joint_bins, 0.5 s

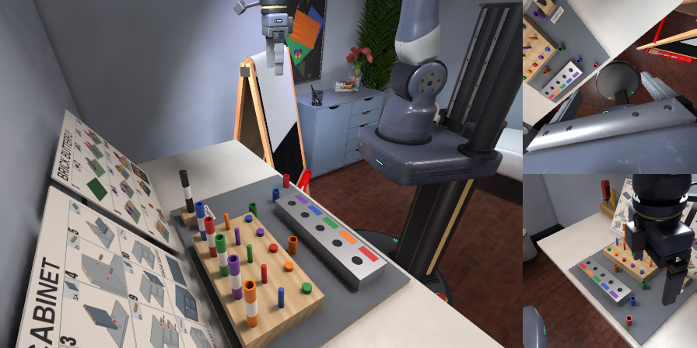R joints 4 17 82 0 81 -4, 467 -29 351, 0 0 -100, 0 -100 0, 110. Torso joints 546. Base. Camera 603 711 471, -10 -85 -52, -99 14 -3

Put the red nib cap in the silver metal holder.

129 128 128 128 128 127 255 128 142 165 136
